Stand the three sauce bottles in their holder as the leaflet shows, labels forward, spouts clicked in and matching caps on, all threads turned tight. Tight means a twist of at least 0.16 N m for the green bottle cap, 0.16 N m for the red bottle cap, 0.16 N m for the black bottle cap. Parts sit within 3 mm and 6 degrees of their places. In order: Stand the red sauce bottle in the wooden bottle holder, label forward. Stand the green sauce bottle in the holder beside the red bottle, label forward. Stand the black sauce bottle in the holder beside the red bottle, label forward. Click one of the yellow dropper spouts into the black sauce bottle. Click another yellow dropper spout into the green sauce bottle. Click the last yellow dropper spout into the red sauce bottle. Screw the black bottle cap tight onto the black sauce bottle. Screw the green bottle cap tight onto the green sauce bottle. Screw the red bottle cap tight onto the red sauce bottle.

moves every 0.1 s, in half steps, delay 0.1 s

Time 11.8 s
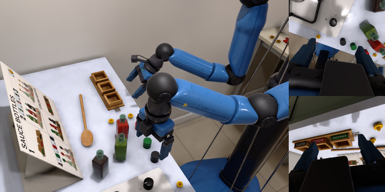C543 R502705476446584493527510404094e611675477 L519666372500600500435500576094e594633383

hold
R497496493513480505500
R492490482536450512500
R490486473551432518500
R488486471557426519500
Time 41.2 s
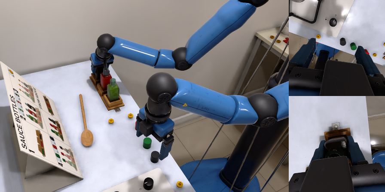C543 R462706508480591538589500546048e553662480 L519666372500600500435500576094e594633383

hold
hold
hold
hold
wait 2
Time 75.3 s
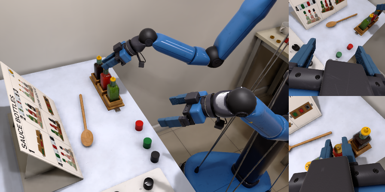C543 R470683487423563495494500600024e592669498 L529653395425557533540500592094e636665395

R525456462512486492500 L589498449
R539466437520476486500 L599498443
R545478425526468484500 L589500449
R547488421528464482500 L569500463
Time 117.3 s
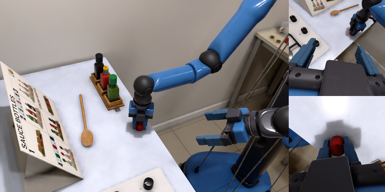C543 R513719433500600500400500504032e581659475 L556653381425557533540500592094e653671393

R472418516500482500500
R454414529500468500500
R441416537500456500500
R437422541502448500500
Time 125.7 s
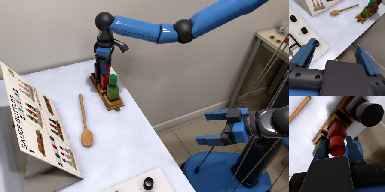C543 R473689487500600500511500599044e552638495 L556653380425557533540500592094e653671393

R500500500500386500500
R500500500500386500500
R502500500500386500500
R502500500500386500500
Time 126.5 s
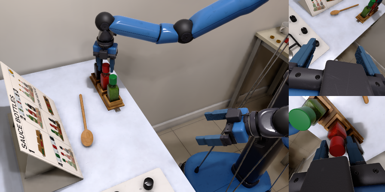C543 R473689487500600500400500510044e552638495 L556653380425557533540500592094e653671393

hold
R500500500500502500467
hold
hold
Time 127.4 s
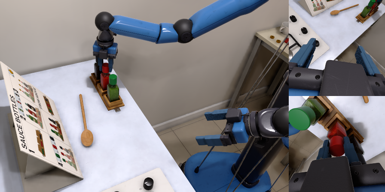C543 R473689488501600500405501531032e552638495 L556653380425557533540500592094e653671393

R500504500500608500500
R500504500500608500500
R500504500502608500500
R500504500502608500500
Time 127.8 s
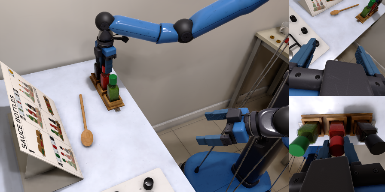C543 R473689487500600500449501586032e552638495 L556653380425557533540500592094e653671393

R500504500500608500500
R502504500500608500500
R502504500500608500500
R500504500500608498500
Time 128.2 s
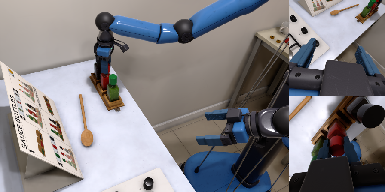C543 R473689487500600500528500596032e552638495 L556653380425557533540500592094e653671393

R500504500500608498500
R502504500500608500500
R502504502500608500500
R502504502500606498500
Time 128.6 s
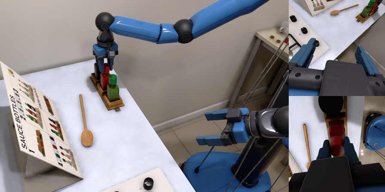C543 R473689487500600500589501545032e552638495 L556653380425557533540500592094e653671393

R502504502500606498500
R502504500500608498500
R502504500500608498500
R502504500500610498500
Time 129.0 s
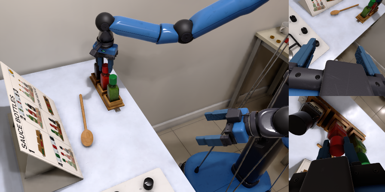C543 R473689487500600500590500457032e552638495 L556653380425557533540500592094e653671393

R502502502500602500500
R504502502500564500500
R502502500500524498500
R502502502500506498500
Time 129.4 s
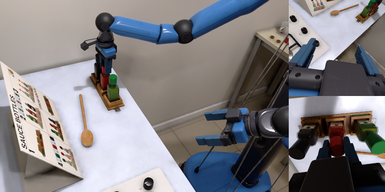C543 R473690487500600500553500415033e552639495 L556653380425557533540500592094e653671393

hold
R504502502500502500518
hold
hold
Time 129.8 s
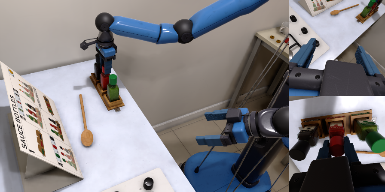C543 R473690487500600500551500414032e552638495 L556653380425557533540500592094e653671393

hold
hold
R500498500
hold
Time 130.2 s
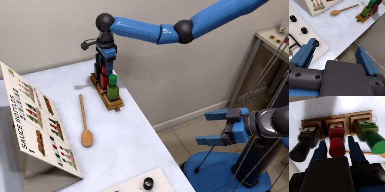C543 R473690488500600500551500414050e552639495 L556653381425557533540500592094e653671393

hold
hold
hold
R500466500
R502436502500496502500
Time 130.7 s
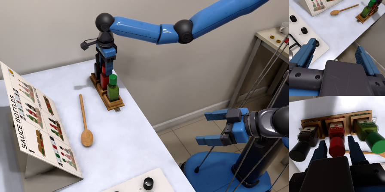C543 R473689487500600500551500414050e552639495 L556653380425557533540500592094e653671393

R506432508500478510500
R516448516502456520500
R520466522508442526500
R524482526514434530500
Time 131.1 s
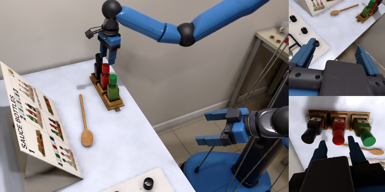C543 R475676490489599500568507427050e555642496 L556653380425557533540500592094e653671393

R526494530520430530500
R528500530526430528530
R528506530532434526500
R530510532538436525500
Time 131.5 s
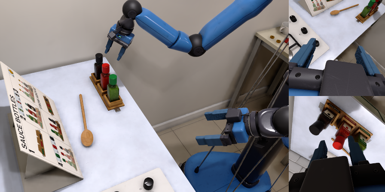C543 R480674496466594504590534474050e569656498 L556653381425557533540500592094e653671393

R530514532542440523500
R532518530546442521500
R532522530550446517500
R532524532554450515500
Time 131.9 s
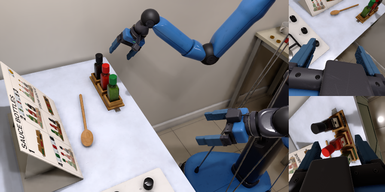C543 R487678503447584513583548529080e586666499 L556653380425557533540500592094e653671393

R533528534556454513500
R535532535556458509500
R537536537556464505500
R539540539558468505500
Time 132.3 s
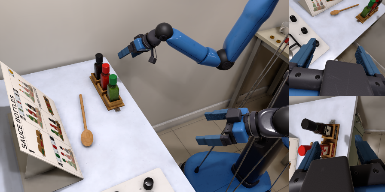C543 R496685512433569527560528575080e609674501 L556653380425557533540500592094e653671393

R539542539556470503500
R535538535548476499500
R522522520528488498500
R506508506510496500500
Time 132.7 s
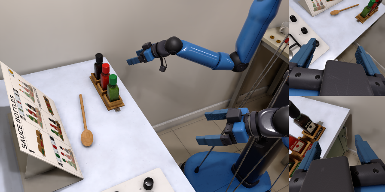C543 R503693518427559536545501589080e622675501 L556653381425557533540500592094e653671393

hold
hold
hold
hold
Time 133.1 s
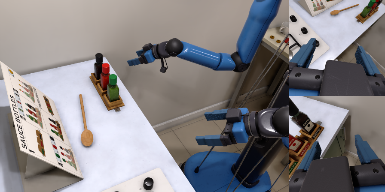C543 R502693518427558537545500590080e624675502 L556653380425557533540500592094e653671393

hold
hold
hold
hold
hold
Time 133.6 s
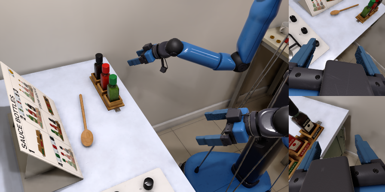C543 R503693518427558537545500589080e624675502 L556653380425557533540500592094e653671393

hold
hold
hold
hold
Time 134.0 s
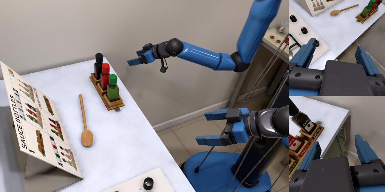C543 R503693518427558537545500589080e624675502 L556653380425557533540500592094e653671393

hold
hold
hold
hold
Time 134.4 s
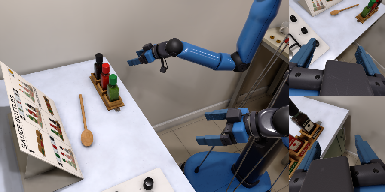C543 R503693518427558537545500589080e624675502 L556653380425557533540500592094e653671393

done
